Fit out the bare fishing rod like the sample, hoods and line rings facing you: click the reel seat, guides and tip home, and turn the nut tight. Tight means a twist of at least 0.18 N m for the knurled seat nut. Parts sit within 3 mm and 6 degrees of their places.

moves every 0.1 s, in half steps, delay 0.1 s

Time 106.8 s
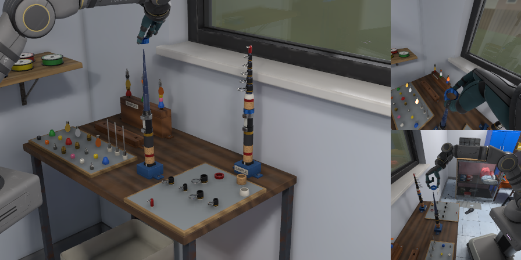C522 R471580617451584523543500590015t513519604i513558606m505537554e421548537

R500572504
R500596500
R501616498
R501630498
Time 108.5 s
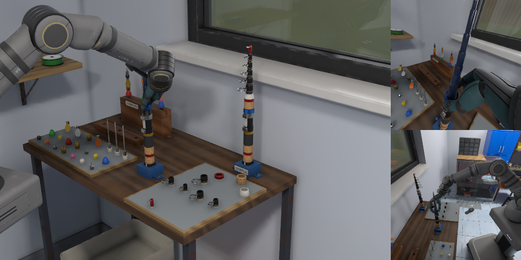C522 R471627619451584524544500590015t513519604i513558606m505537555e429557539

R501514498
R500516500
R502512501
R500506500
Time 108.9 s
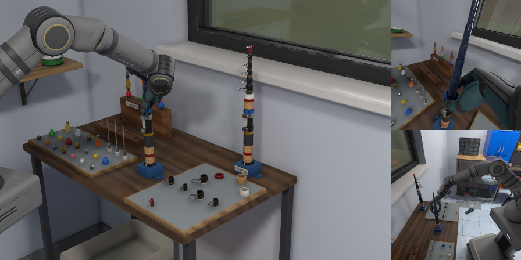C522 R471630619451584524544500590015t513519604i513558606m505537555e430558539

hold
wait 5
R503500499
hold
hold
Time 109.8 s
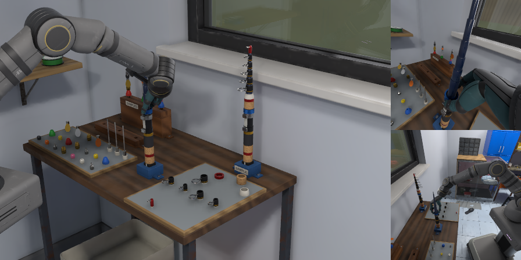C522 R471631619451584524544500590015t513519604i513558606m505537555e430558539

R500500500
hold
Rt501504499i500495499
Rt500501500i500498500
R500500500500498500500t500499500i500501500
R500500500500496500500t500499500i500501500
R500500500498490499500t500498500i500502500
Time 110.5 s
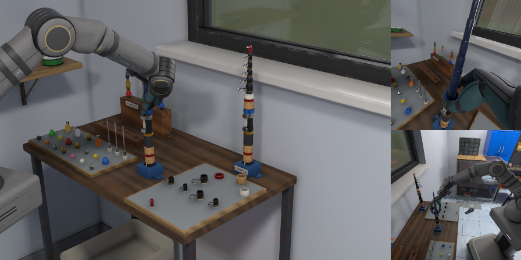C522 R471631619451584523543500590017t513518605i513559606m505537556e430558539

R500498504498464495500t500498500i500503500
R501498507497436488500t500495500i500505500m500500501
R501498507498422486500t500497500m500499504
R500498504497428488500t500504500i500495500m500499507
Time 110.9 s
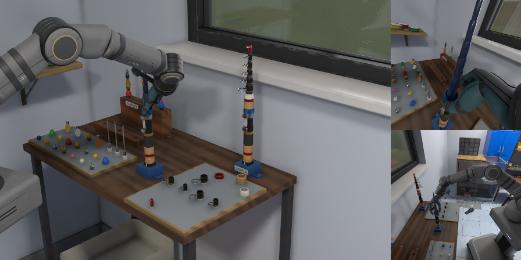C522 R471631619450586514526500597021t513516605i513562606m505537556e433564542

R498498499499452493500t500506500
R498498499500474496500t500506500i500493500
R498498499501490498500t500505500i500493500
R500498500500496500500t500503499i500494498
